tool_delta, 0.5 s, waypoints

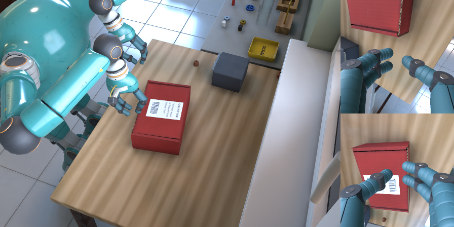R -111 820 678, 18 98 -3, -96 19 20, 14, tips 0 -16 146, 12 16 147, -12 16 147. L -111 842 919, 42 91 -7, -90 42 13, 13, tips 0 16 145, 12 -14 147, -12 -14 147. Base. Camera 1000, 0 78 63, 100 0 0

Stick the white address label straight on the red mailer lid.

R549514483500500500501t500500500i500500500m500500500 L500500500500500500501i500500500m500500500 B500500500
